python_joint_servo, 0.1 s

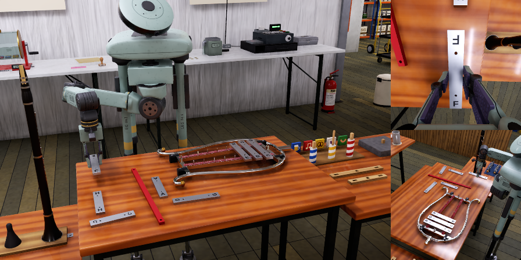R joints 101 99 -75 124 -74 97 12, 531 -229 67, 1 0 -100, 24 -97 0, 29. Torso joints 575. Base. Camera 1964 75 719, -93 6 -35, 8 100 -2
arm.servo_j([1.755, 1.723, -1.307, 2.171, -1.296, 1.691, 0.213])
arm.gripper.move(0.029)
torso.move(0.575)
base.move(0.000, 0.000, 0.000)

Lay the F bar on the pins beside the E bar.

arm.servo_j([1.706, 1.782, -1.229, 2.206, -1.197, 1.706, 0.322])
arm.gripper.move(0.018)
